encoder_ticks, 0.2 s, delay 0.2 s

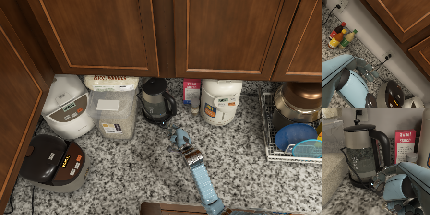R joints 28 12 54 111 -20 -81 58, 444 -602 117, 67 4 -74, -8 -99 -12, 0, tips 34 119 85, 31 166 127, 6 63 69, -10 58 63, -22 58 57. L joints 70 60 -26 122 -119 67 -41, 537 13 453, 13 -99 -11, -92 -16 35, 108, tips 16 -23 126, 25 -155 127, 7 -155 127, -11 -156 122, -28 -156 103. Torso joints 458. Camera 333 63 1377, 10 -55 -83, -99 -9 -6
2362,2183,2658,3314,1826,1127,2704,0,34,119,85,31,166,127,6,63,69,-10,58,63,-22,58,57,2846,2726,1756,3434,699,2813,1581,108,16,-23,126,25,-155,127,7,-155,127,-11,-156,122,-28,-156,103,458

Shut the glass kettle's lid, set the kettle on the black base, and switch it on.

2348,2189,2630,3351,1830,1082,2719,0,34,119,85,31,166,127,6,63,69,-10,58,63,-21,58,57,2847,2726,1756,3434,700,2813,1581,108,16,-23,126,25,-155,127,7,-155,127,-11,-156,122,-28,-156,103,457
